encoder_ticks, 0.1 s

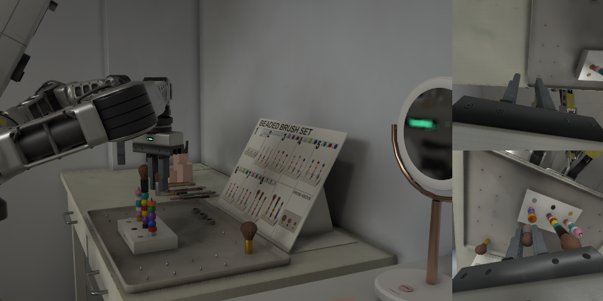R joints 110 27 -93 101 -71 93 -144, 404 -67 902, 0 0 -100, -62 79 0, 17. L joints 126 65 -107 120 -69 97 -130, 353 266 907, 0 0 -100, -7 -100 0, 30. Torso joints 242. Base. Camera 227 -1116 1147, 30 94 -16, 95 -30 0
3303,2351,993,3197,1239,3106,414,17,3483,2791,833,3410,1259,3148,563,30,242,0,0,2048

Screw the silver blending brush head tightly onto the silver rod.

3305,2356,1005,3237,1245,3105,365,0,3484,2790,833,3410,1260,3149,563,30,241,0,0,2048
